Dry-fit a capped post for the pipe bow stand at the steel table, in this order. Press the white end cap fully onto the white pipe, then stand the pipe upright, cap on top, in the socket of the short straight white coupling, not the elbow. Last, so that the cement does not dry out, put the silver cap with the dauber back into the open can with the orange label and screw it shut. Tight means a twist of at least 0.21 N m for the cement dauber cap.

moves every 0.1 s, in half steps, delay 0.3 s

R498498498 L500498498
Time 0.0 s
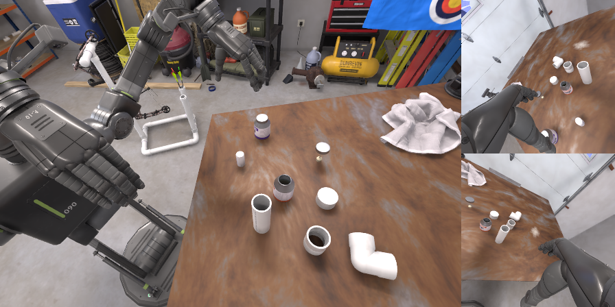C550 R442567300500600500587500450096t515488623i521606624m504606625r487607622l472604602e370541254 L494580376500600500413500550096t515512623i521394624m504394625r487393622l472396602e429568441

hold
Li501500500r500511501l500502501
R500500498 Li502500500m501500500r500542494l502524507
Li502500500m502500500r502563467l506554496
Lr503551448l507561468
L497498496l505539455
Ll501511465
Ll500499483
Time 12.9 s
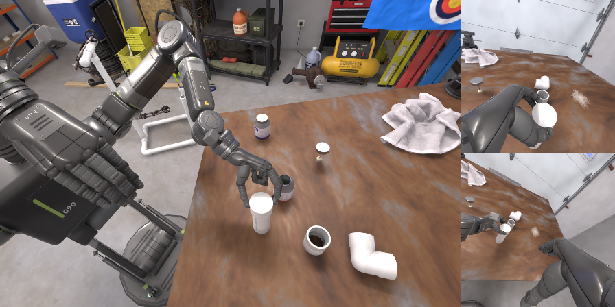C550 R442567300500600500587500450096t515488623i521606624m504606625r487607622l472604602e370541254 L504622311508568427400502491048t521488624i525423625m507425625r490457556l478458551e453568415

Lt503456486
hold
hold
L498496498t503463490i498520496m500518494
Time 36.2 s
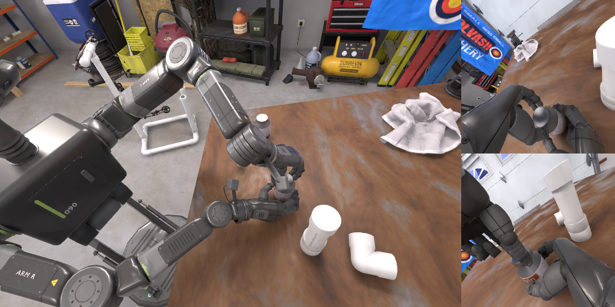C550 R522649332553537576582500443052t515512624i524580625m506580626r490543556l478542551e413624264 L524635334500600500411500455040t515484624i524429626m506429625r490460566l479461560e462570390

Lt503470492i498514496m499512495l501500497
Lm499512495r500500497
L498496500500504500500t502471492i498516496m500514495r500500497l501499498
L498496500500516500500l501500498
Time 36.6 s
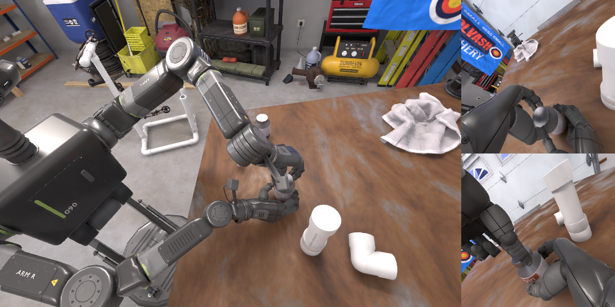C550 R523649332553537576582500443052t515512624i524580625m506580626r490543556l478542551e413624264 L523635333500600500411500455035t515480624i524430625m506430625r490460564l479461557e462570390

L498496500500534500500r500500497l500500498
L498496498500554500500r500500497l500500498
L500496498500570500500
L500496498500580500500r500499497l500499498
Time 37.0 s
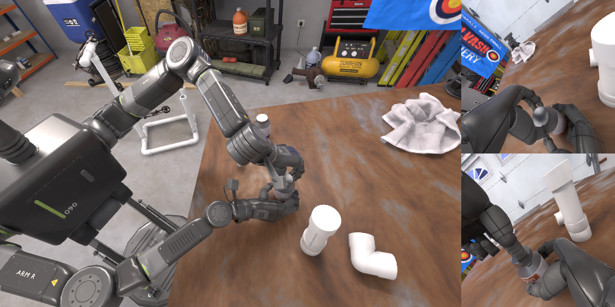C550 R523649332553537576582500443052t515512624i524580625m506580626r490543556l478542551e413624265 L524635333500600500406500466035t515480624i525431625m506431625r490460561l479460555e462571393

L499496496500582500500
L497496496500582498500e499542557
L497496496498584500500m499513496r499499499l500499499
L497498496498584500500e499530533
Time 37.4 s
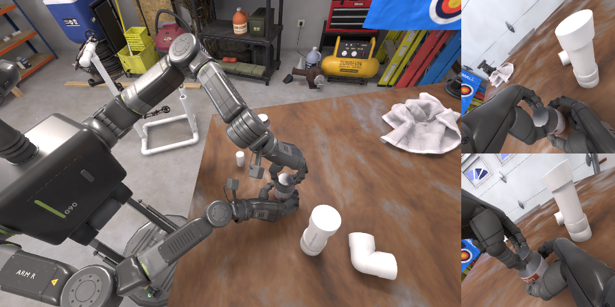C550 R523649332553537576582500443052t516512624i524580625m506580626r490543556l478542551e413624265 L524635333500600500401499511035t515481624i525431625m506431625r490460558l479460553e461573403

L497496496500582500500
L497498496500582498500r500498499l500500499e509524503
L497498496500582500500e514520486
L495498497500582500500e517510469
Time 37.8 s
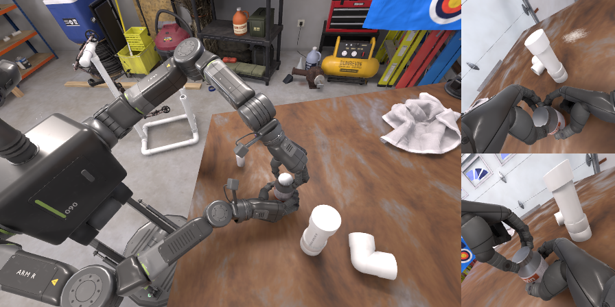C550 R523649332553537576582500443052t516512624i524580625m506580626r490543556l478542551e413624264 L524635333500600500423500564035t515481624i524431625m506431625r490459557l478458552e460580412

L495498495500582500500
L495496495498582500500
L495498495498574502500
L493498495500556500500t499470491m500512496
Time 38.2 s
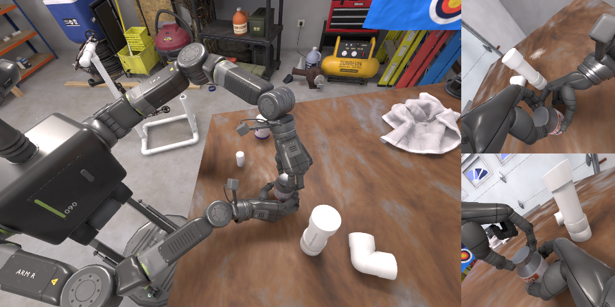C550 R523649332553537576582500443052t516512624i524580625m506580626r490543556l478542551e413624264 L524635333500600501477499597034t516481624i524431625m506432625r490457556l478459551e464585408

L493496495500536500500
L493496497500518500500
hold
hold
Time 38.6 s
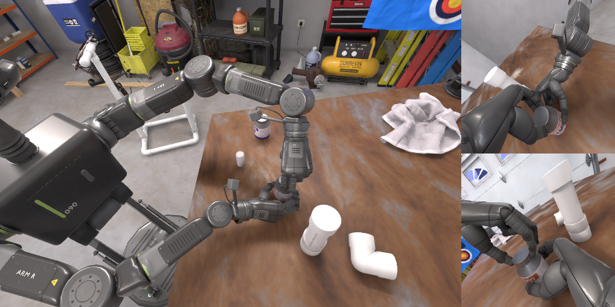C550 R523649332553537576582500443052t516513624i524580625m506580626r490543556l478542551e413624264 L524635332501600500517500599034t516480624i525431625m506431625r490457556l478459551e468589399

Lt500475493i498513496m500511496
Lt500489498i499505499m500505499
Lt500501500i500499500m500499500
hold
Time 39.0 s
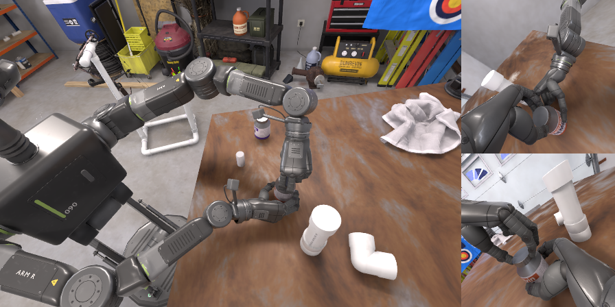C550 R523649332553537576582500443052t516513624i524580625m506580626r490543556l478542551e413624264 L524635332501600499520501598034t516480624i525431626m506431625r490457556l478459551e468589399

Lt500501500i500498500m500498500
Lt499501500i500498500m500497500
Lt499502500i500495500m500495500
Lt499506500i500490500m500490500r500501502l500501501
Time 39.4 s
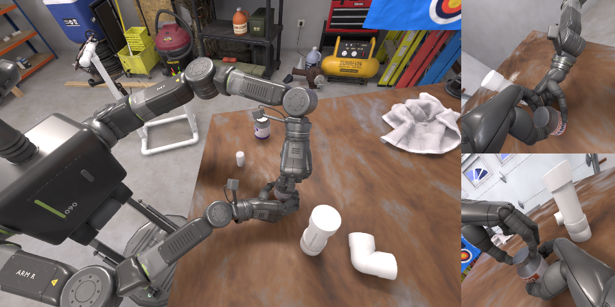C550 R523649332553537576582500443052t516513624i524580625m506580626r490543556l478542551e413624264 L524635332501600499520500598039t516484625i525429626m506430626r490457556l478459551e468589399

Lt498505500i499492500r500502506l501502505
Lr500502504l501501504
Lt499499500m501498500r500501506l501501503
Lt500497500r500501505l500500502
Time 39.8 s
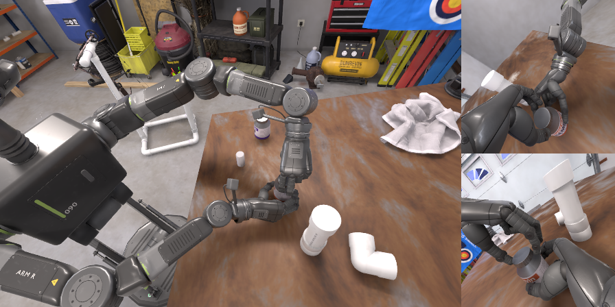C550 R522649332553537576582500443052t515512624i524580625m506580626r490543556l478542551e413624264 L523635332500600500520500598054t516489625i524420626m506421626r490458558l478460552e468589398

Lr500501505
L496498501500490500500r500500502l500500502
L496498503500474500500r500500501
L497498505502452500500l500500502
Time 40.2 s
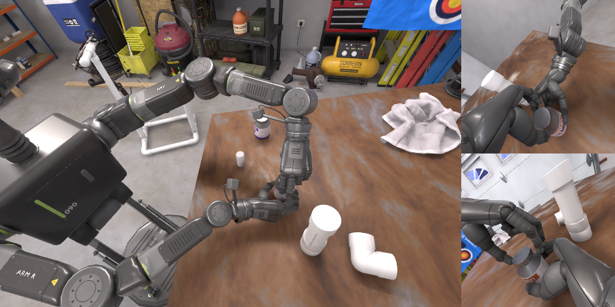C550 R522649332553537576582500443052t515512624i524580625m506580626r490543556l478542551e413624264 L523635332500600500520500598054t515488625i524419626m507419626r490460565l478460556e468589398

L497498505502432500500e474468553
L496496501500418500500
Ri498483497m500483495 L496496501498414500500l501500501
L496496499498414500500
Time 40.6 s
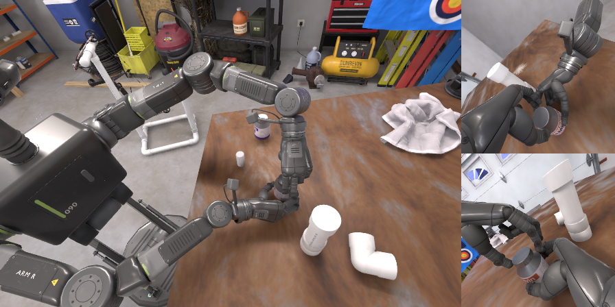C550 R523649332553537576582500443052t515512624i524580625m506580626r490543556l478542551e413624264 L524635333500600501496499600053t515487625i524419626m507419626r490460566l478461558e466588404

L498498498500416500500
L497496496500418500500
L498496498500416500500
L498496500500414500500e479436441
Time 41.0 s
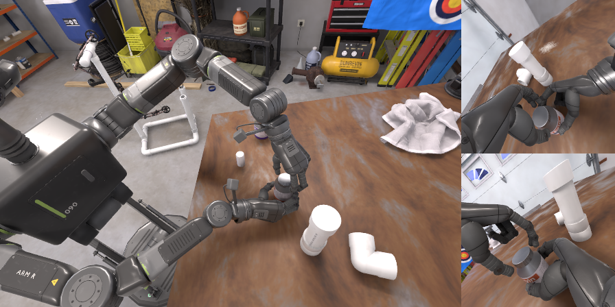C550 R523649332553537576582500443052t515512624i524580625m507580625r490543556l478542551e413624264 L523635333500600500435500576053t515487625i524419626m507419626r490460566l479461559e458574410

L498496500500412500500e496470448
L498498500500410500500e514502457
L498498500500412498500e526522460
L498498500500412498500e532536459
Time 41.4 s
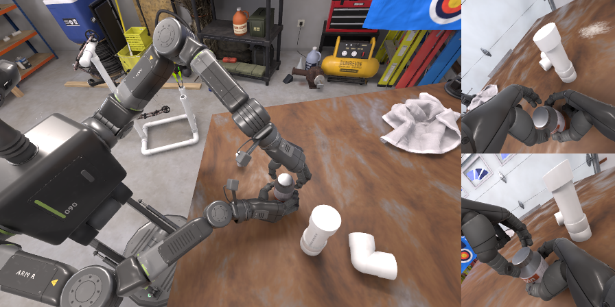C550 R522649332553537576582500443052t515512624i524580625m507580625r490543556l478542551e413624264 L523635333499600500404499526053t515487625i524419626m507419626r490460566l479461559e454561399

L496498501500414500500e535544452
L496498501500426500500e532544457
L496496499500448500500e526540470
L496498501500470500500
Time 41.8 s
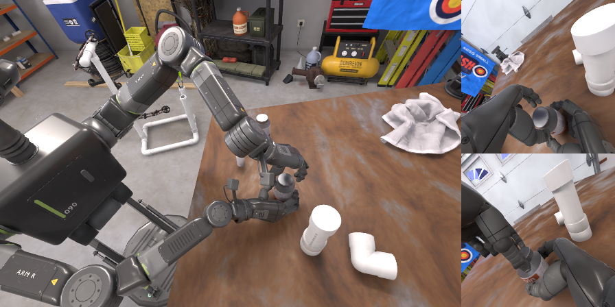C550 R523649332553537576582500443052t515512624i524580625m507580625r490543556l478542551e413624265 L524635333500600500404500473053t515487625i524419626m507419626r490460566l479461559e458565393

hold
hold
hold
L498496498500500500500i500501500m500501500
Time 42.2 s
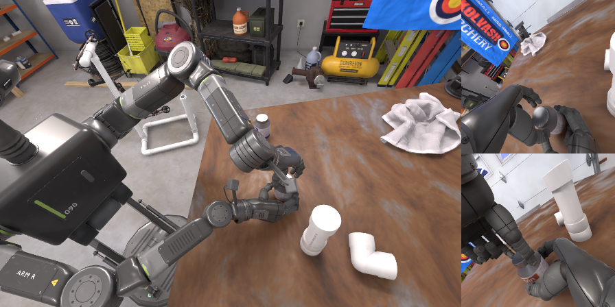C550 R523649332553537576582500443052t515512624i524580625m507580625r490543556l478542551e413624264 L524635333500600500418500442053t515487625i524419626m507419626r490460566l479461559e463572387

Lt500495500i500505500m500506500
hold
Li500505500m500506500
Lt500495500i500506500m500506500
Li500506500m500506500
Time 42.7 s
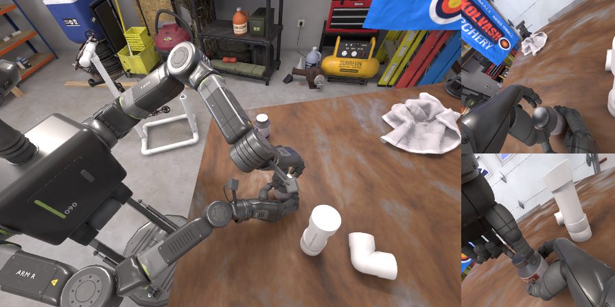C550 R523649332553537576582500443052t515512624i524580625m507580625r490543556l478542551e413624264 L524635333500600500418500442048t515485625i524422626m507422626r490460566l479461559e463572387

Lt500501500i500506500m500506500
Li500506500m500501500
Lt501491498i500504499m500504498
L496498499t502478496i499507498m499508497r500500497l500500498
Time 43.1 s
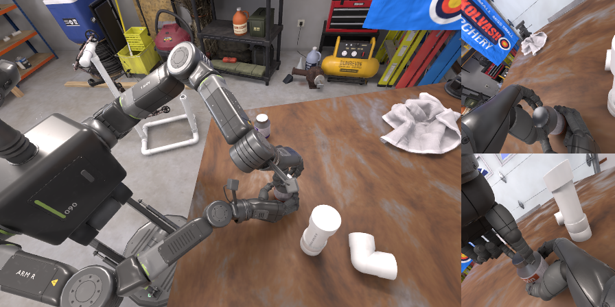C550 R523649332553537576582500443052t515512624i524580625m507580625r490543556l478542551e413624264 L524635333500600500418500442039t515482625i524428626m507428626r490460566l479461559e463572387

Lt503468491i498512496m499513495
L496496499500508500500i498514496m499514495r500500497l501500497
L498496498500522500500t502470491i498515496m500515495r500500497e503510522
L498496498500544500500r500500497l501500498
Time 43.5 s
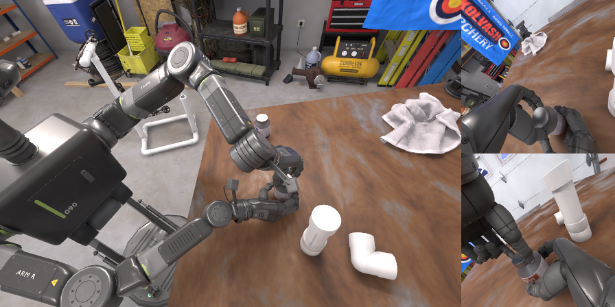C550 R523649332553537576582500443052t515512624i524580625m507580625r490543556l478542551e413624264 L524635333500600500418500442036t515481624i524430626m506430625r490460564l479460558e463572387

L500498498500566500500r500500497l500500498
L498498498500580500500r500500497l500500498
L498498498500586500500
L497498496500588500500r500499497l500499498
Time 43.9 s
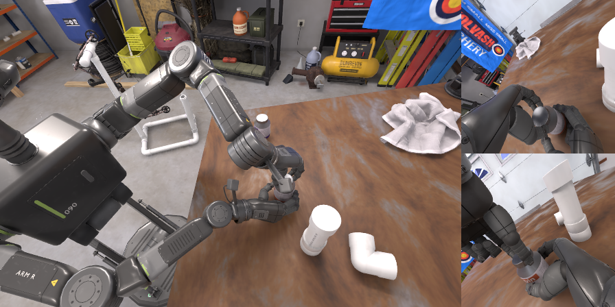C550 R523649332553537576582500443052t515512624i524580625m507580625r490543556l478542551e413624265 L524635333500600500408500461035t515480624i524430625m506430625r490460561l479460555e463573394

L499498496500588498500
L497498496498588500500
L497498496498588500500r499499499l500499499e497528535
L497498496500586500500
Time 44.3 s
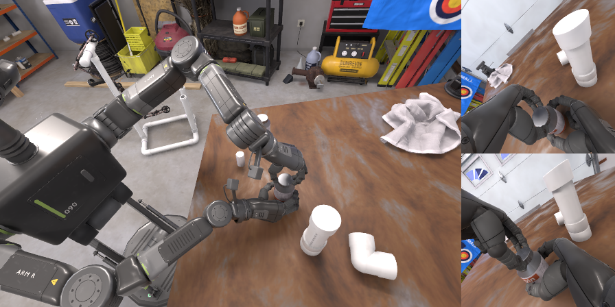C550 R523649332553537576582500443052t516512624i523580625m507580625r490543556l478542551e413624264 L524635333500600501402499521035t515480624i524430625m506430625r491460558l479460553e461578408

L497498496500580498500e505516503
L495498497500572498500r500498499l500499499e507506491
L495496497500558500500e506500485
L495498497500548500500e509502480
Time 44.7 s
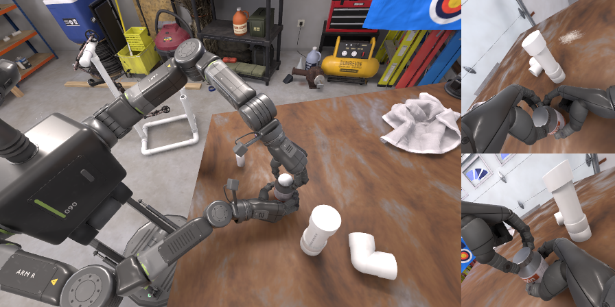C550 R523649332553537576582500443052t516512624i523580625m507580625r490543556l478542551e413624264 L524635333499600500426499567035t515481624i524430625m506431625r490459557l478459552e461582413

L495498497500542500500t498470491m500512495
L493498497500540500500
L493498497500540500500t495470491
L493498497500540500500
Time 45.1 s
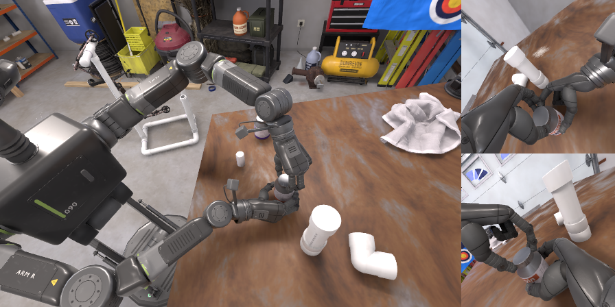C550 R523648332553537576582500443052t516512624i523580625m507579625r490543556l478542551e413624264 L524635332500600500461500592035t519481624i524430625m506432625r490457556l478458551e462582410

L493498497500538500500t493470491m500511496
L493496497500534500500
R496496503500498500500 L493496497500526500500t491470491
L493498497502516502500
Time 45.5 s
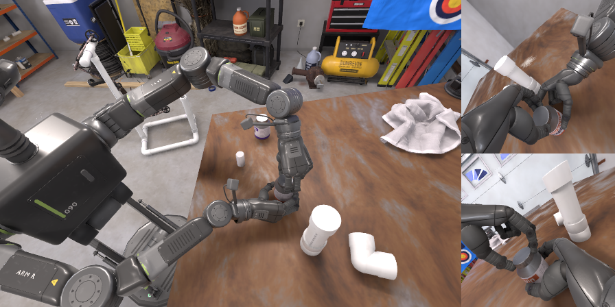C550 R523649332554537576582500442052t516512624i523579625m507579625r490543556l478542551e413624264 L524636332500600500489501599034t521480624i523430625m506432625r490457556l478458551e465587406

hold
L491496497500506500500t490470491
L493498497500504500500
Lt489470491
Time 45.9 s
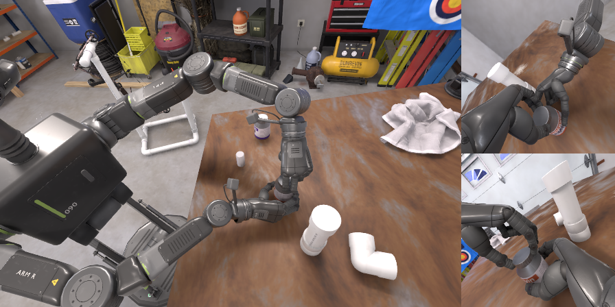C550 R523649332554537575581500442052t516512624i523579625m507579625r490543556l478542551e413624265 L524636332500600500503500600034t520480624i523430625m505432625r490457556l478458551e466588403

L493498497
Rt499523497i499489499m500489498 Lt492479495i500510498m501508498
Rt500507500i500497500m500497500 L494498499500500500500t498494499i500503499m500502499
Rt500499500i500501500m500501500 L494498499502498500500t501500500i500499500m500499500
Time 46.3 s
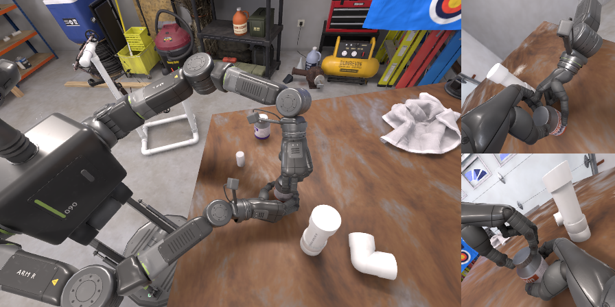C550 R523648332554537575581500442052t516512624i523579625m507579625r490543556l478542551e413624265 L524636332500600500504500600034t519480624i523430625m505432625r490457556l478458551e466588403

Rt500499500i500501500m500501500 L494498499502492500500t500501500i499498500
Rt500499500i500502500m500502500 L493496497500488500500t499501500i500498500m500498500
R496498499t500498500i500502500m500502500 L496494499500486500500t499501500i500497500m500497500
Rt500494499i500506500m500506500r500499502l500499501 L496488499500488500500t498504500i500494500m500492500r500501502l500501501
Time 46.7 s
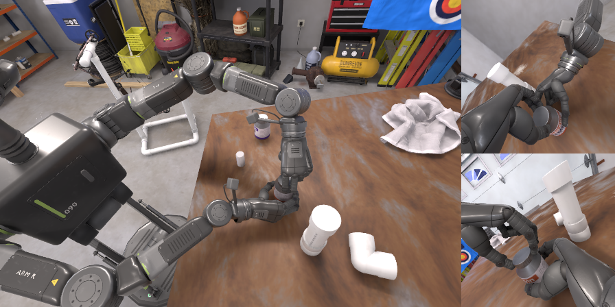C550 R523648332553537576582500442056t516510625i523581625m506581625r490543556l478542551e413624265 L524635332500600500502500600038t521483625i523429625m505431625r490457556l478458551e466587404

R493494493t499491499i500511500m500512500l500498504 L494476501500492500500t496509500i500489500m500487500r500502504l500501502
R490490487t499488500i500514500m500515500r500498506l500499503 L490458502500496500500t495515499i500485500m501483500r500501503l501502505
R485484480t499489500i500512500m500512500r500499504l501499505 L484440504t497509500r500501506l500501503
R480482475t500494500 L479428505t498503500l501502505
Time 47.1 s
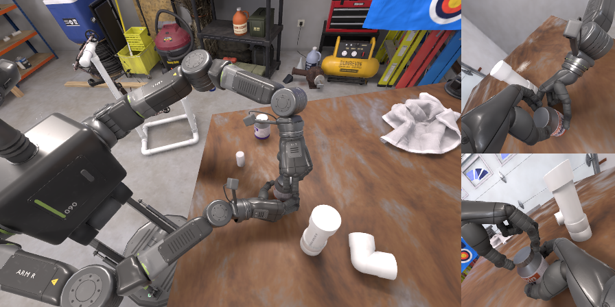C550 R522649332553537576582500443064t516506624i523586625m506585625r490542557l478541551e413624264 L523634332500600500492500600046t519486625i523424625m505426625r490458557l478458551e465586406

R473476470t500498500r500500502l500500503 L475422506r500500504
R469472466r500500502l500500502 L475426506r500500502l501501504
R462464465r500500502 L481442505r500500502
R458460462r500500502l500500501 L486462504
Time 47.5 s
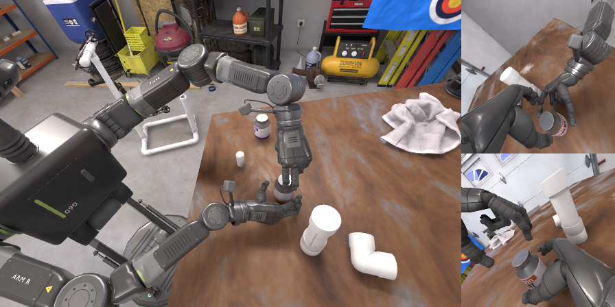C550 R520646328553537576582500443090t515494624i523600625m507599625r490541562l479540557e411622257 L521622333500600500491500600071t515497625i523411625m506411625r490459563l478461557e462580407

R454460465r500500502l500500501 L492480501r500501501
R456464466
R468470475e482476464
R479480485e491482481
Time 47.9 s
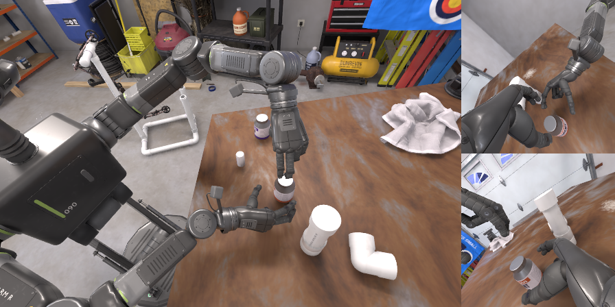C550 R512639321553537576582500443090t515494624i523600625m507599625r490541564l478540558e406619246 L517612334500600500492500600070t515496625i523411625m506411625r490459565l479461559e461577408

R489488494l501499501e497488492
hold
hold
hold
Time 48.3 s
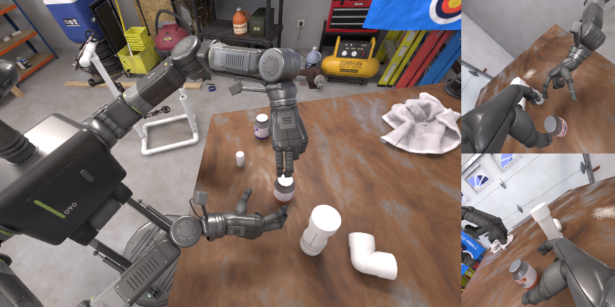C550 R507634316553537576582500443090t515494624i523600625m507599625r490541565l478540559e404615240 L517612334500600500492500600070t515496625i523411625m506411625r490460566l479461560e461577408

hold
hold
hold
hold
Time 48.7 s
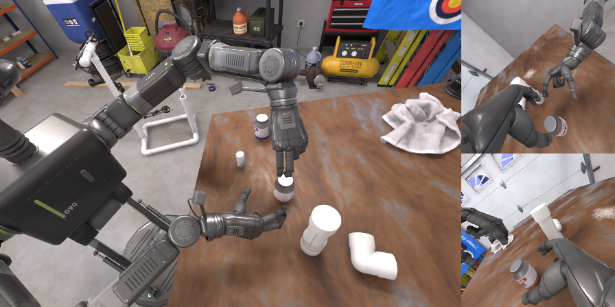C550 R507634316553537576582500443090t515494624i523600625m507599625r490541566l479539560e404615240 L517612334500600500492500600070t515496625i523411625m506411625r490460566l479461560e461577408

hold
hold
hold
hold
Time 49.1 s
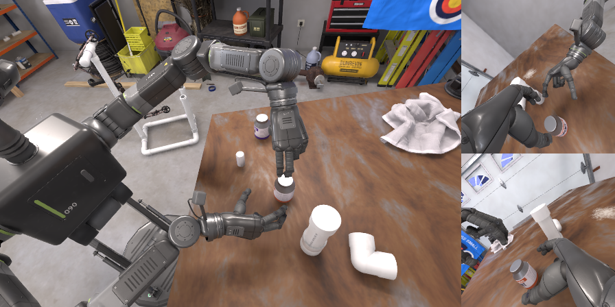C550 R507634316553537576582500443090t515494624i523600625m507599625r490541566l479539560e404615240 L517612334500600500492500600070t515496625i523411625m506411625r490460566l479461560e461577408

hold
hold
hold
hold
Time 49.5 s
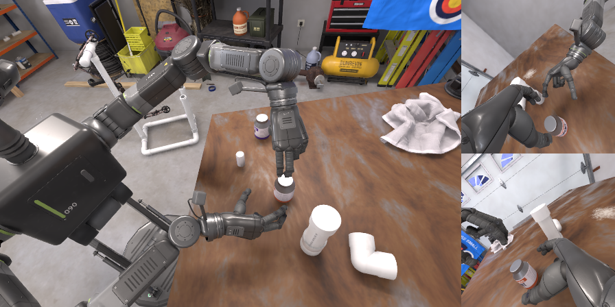C550 R507634316553537576582500443090t515494624i523600625m507599625r490541566l479539560e404615240 L517612334500600500492500600070t515496625i523411625m506411625r490460566l479461560e461577408

done
